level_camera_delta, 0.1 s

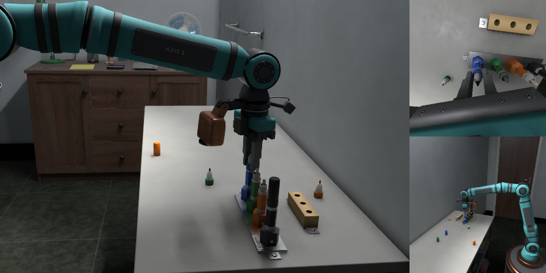R 122 373 926, 0 100 0, 44 0 -90, 22. Camera 478, 1 32 95, 100 -3 0

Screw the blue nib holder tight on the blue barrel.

R500499500500501500511
